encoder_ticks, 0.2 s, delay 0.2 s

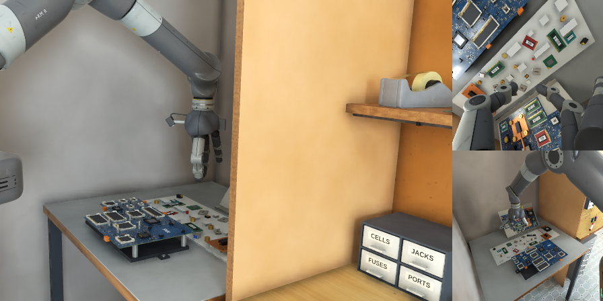R joints 3 46 -23 82 2 66 -65, 668 -198 141, 0 0 -100, 96 27 0, 36, tips 0 -32 176, 30 125 157, 0 27 178, -30 125 157. Torso joints 779. Base. Camera -464 -777 437, 90 40 -18, 41 -91 4
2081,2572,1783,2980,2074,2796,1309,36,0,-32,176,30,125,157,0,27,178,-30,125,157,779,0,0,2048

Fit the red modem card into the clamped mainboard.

1984,2608,1675,3018,2197,2775,1692,0,0,-15,173,30,122,160,0,6,173,-30,122,160,779,0,0,2048
